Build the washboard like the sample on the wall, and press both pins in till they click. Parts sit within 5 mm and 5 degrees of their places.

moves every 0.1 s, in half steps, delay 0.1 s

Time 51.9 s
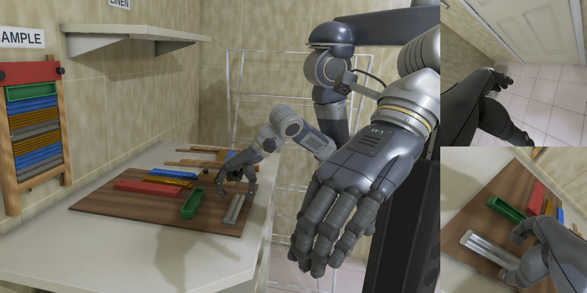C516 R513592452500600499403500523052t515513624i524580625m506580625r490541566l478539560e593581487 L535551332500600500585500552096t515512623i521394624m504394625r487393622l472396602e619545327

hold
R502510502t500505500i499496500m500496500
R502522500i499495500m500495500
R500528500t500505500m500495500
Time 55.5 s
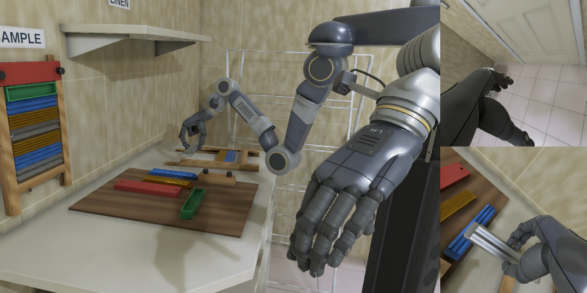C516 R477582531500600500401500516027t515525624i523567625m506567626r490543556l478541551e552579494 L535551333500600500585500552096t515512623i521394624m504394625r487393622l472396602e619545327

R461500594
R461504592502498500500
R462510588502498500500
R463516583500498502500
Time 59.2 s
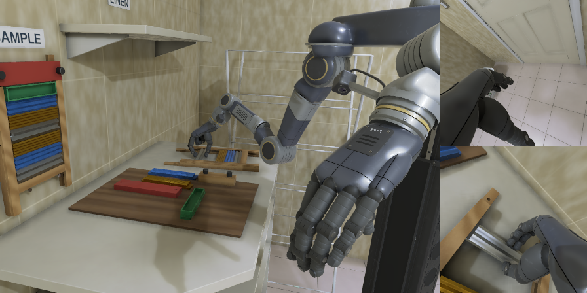C516 R484600564501600502401501511027t515525624i523567625m506567625r490543556l478542551e550576505 L535551333500600500585500552096t515512623i521394624m504394625r487393622l472396602e619545327

hold
R504498501
hold
hold
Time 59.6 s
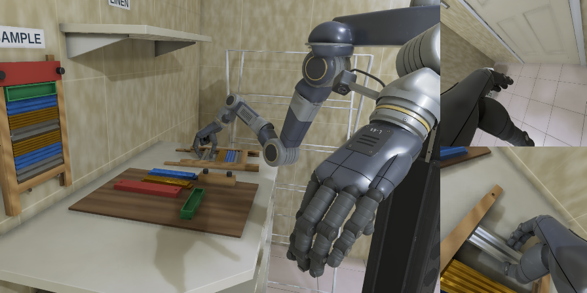C516 R488600563501600502401501511027t515525624i523567625m506567625r490543556l478542551e552577503 L535551333500600500585500552096t515512623i521394624m504394625r487393622l472396602e619545327

hold
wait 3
R502500502t500508498i500496499m500495498
R504500501t500501500i500499500m500499500
Rt500499500i500502500m500502500
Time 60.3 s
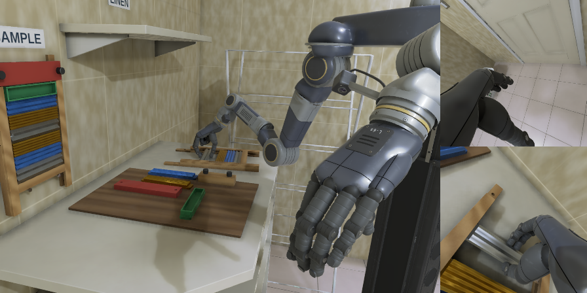C516 R488600563501600502401501511028t515524624i523567625m506567625r490543556l478542551e552577504 L535551333500600500585500552096t515512623i521394624m504394625r487393622l472396602e619545327

R506498499t500498500i500503500m500503500
R504496499499500494500t500497500i500504500m500504500
R502494500495500485500t500494500i500507500m500508500r500499502l500499501
R500490500494500477500r500497503l500500503
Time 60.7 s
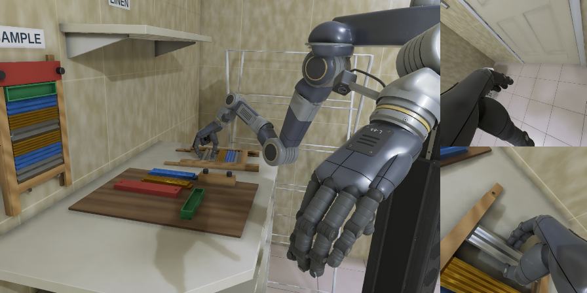C516 R488600563505600501401505511035t515521624i523571625m506571626r490543556l478542551e551577504 L535551333500600500585500552096t515512623i521394624m504394625r487393622l472396602e619545327

R502488500496502474500r500498506l500499503
R512490498497502480500m500501500r500499504l501498506
R522494496498500488500r500500503
R530496497r500500502
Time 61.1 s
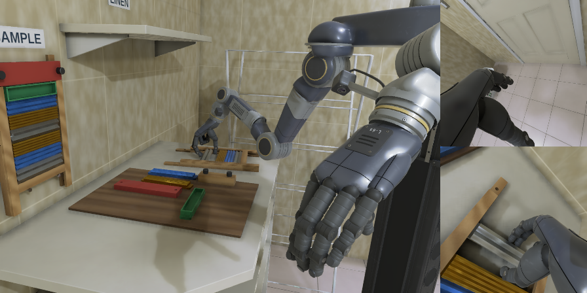C516 R490598563521598498403521511044t515517624i523576625m506577626r490540562l478540557e547573509 L535551333500600500585500552096t515512623i521394624m504394625r487393622l472396602e619545327

R534498496r500500502l500500502
R532498497r500500502e520510497
R526498498r500500502
R516498497r500500502
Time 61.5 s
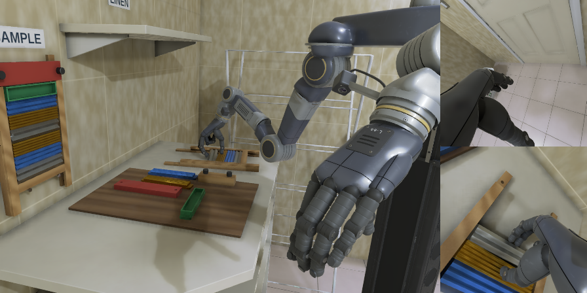C516 R497598562522598498403522511045t515517624i523576625m506577626r490540564l478539559e550575508 L535551333500600500585500552096t515512623i521394624m504394625r487393622l472396602e619545327

hold
hold
hold
R500494502t500497500i501503500m500503499
R500486500498502502500i501504501
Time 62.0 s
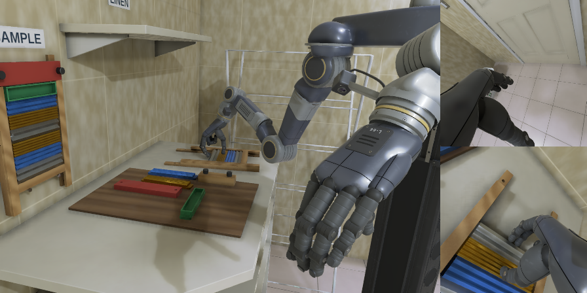C516 R498598562522598498403522511045t515517624i523577625m506577626r490540566l478539559e551575508 L535551333500600500585500552096t515512623i521394624m504394625r487393622l472396602e618545327

R500470498500502512500i500503500m500503500
R499456492503506520500
R494456477504516522500
R485462462503526520500
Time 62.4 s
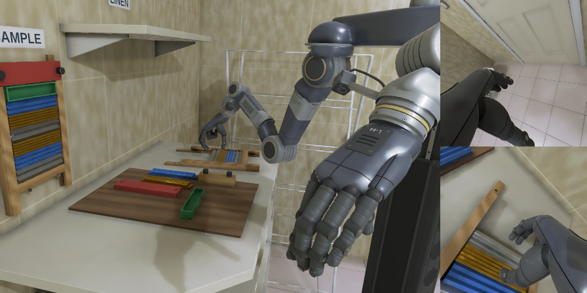C516 R497590561512599498402512516051t515514624i524580625m506580625r490540566l478539559e551576507 L535551333500600500585500552096t515512623i521394624m504394625r487393622l472396602e618545327

R480472455504532513500
R477482451504536510500
R476488451501536508500
R476490451501536504500
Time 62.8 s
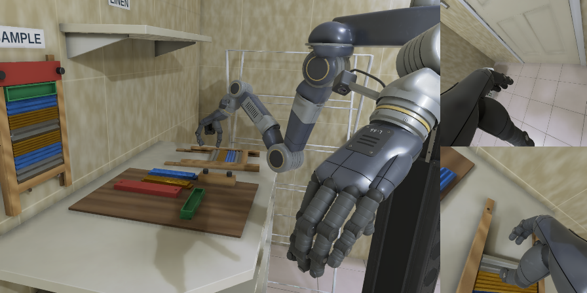C516 R491585550501600500408501540051t515514624i524580625m506581625r490540566l478539559e554579498 L535551333500600500585500552096t515512623i521394624m504394625r487393622l472396602e618545327

R475494449500536502500
R473496450500536502500
R473498450500538502500
R473498450500538500500
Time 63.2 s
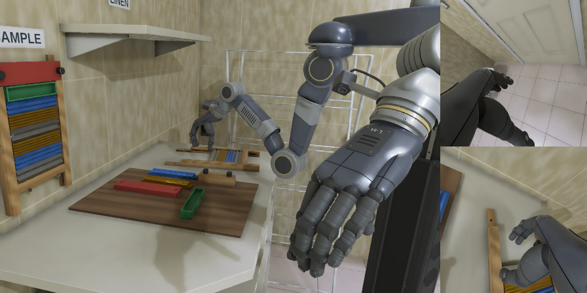C516 R485584539499600500423499564051t515514624i524580625m506581625r490540566l478539559e556581491 L535551333500600500585500552096t515512623i521394624m504394625r487393622l472396602e618545327

R473498450500536500500
R474498452500536500500
R476500451500538500500
R476500451498538500500
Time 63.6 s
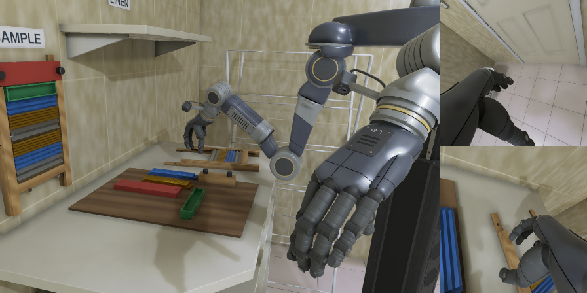C516 R479584528500600501445499583051t515514624i524580625m506581625r490540566l478539559e554581489 L535551333500600500585500552096t515512623i521394624m504394625r487393622l472396602e619545327

R473500450498536500500
R473500450500536500500
R474500452500538500500
R474500452500538500500
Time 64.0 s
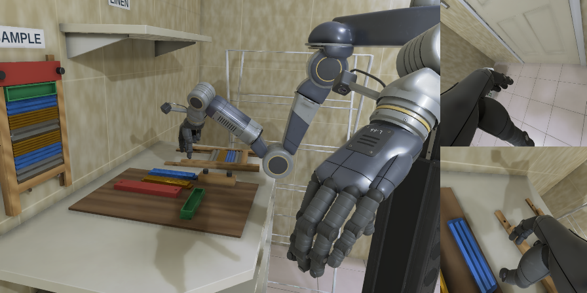C516 R472584517500600501471499596051t515514624i524580625m506581625r490540566l478539559e546578487 L535551333500600500585500552096t515512623i521394624m504394625r487393622l472396602e619545327

R473502450500536500500
R473504450498536500500
R474504452498538502500
R474506454500538502500e456470445
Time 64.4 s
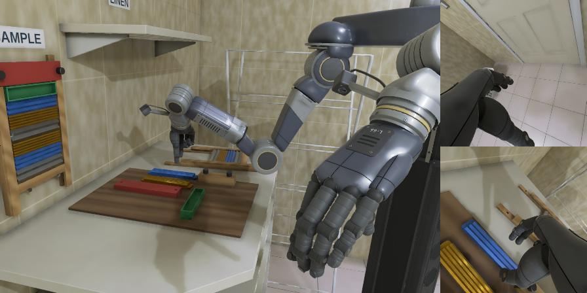C516 R466585505500600501499499600051t515514624i524580625m506581625r490540566l478539559e536574482 L535551333500600500585500552096t515512623i521394624m504394625r487393622l472396602e619545327

R476514451500536500500e461466425
R477520451498534500500e466464433
R484528466500524500500e479476461
R491532483500512500500
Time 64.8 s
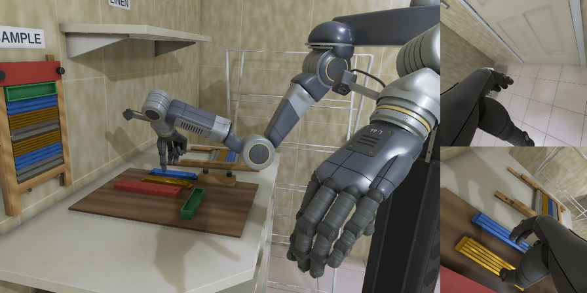C516 R460589495500600501526499597051t515514624i524580625m506581625r490540566l478539559e527567469 L535551332500600500585500552096t515512623i521394624m504394625r487393622l472396602e619545327

R499520496
hold
R502500502
hold
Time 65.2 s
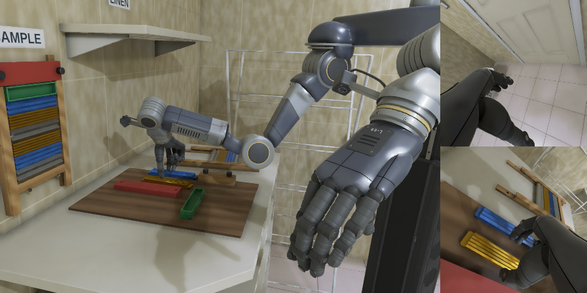C516 R460593493500600501529499596051t515514624i524580625m506581625r490540566l478539559e527566467 L535551333500600500585500552096t515512623i521394624m504394625r487393622l472396602e619545327

Rt500505500i500496500m500496500
R502508500t500506500i500495500m500495500
R504520499498500500500i500495500m500495500
R504528499t500504500i500495500m500495500
R504530499t500504500i500495500m500495500
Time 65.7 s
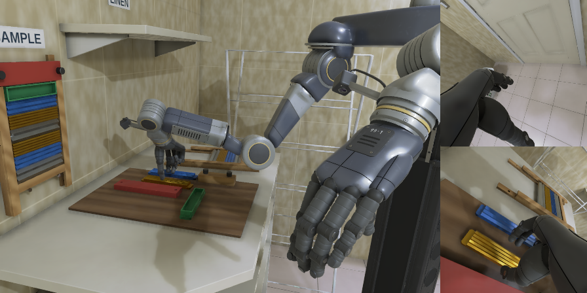C516 R460595493500600500529500596042t515519625i524576625m506576625r490540566l478539559e527566467 L535551333500600500585500552096t515512623i521394624m504394625r487393622l472396602e619545327

R502524502t500504500i500495500m500495500
R502512502t500504500i500495500m500495500
R502504502t500505500i500496500m500495500
Rt500505500i500495500m500495500
